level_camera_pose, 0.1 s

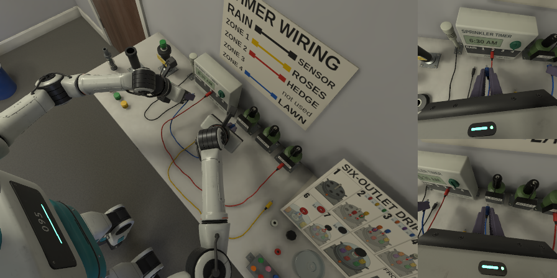R 96 771 399, 31 78 54, 75 15 -65, 11. L -60 772 536, 45 81 37, 78 -16 -61, 12. Base. Camera 875, 2 91 42, 100 -2 0
R524693350531578554575515435011 L485693384545581537578484439012 B500500500

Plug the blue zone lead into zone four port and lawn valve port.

R526695349532577556569521431000 L498694381553580529570478432000
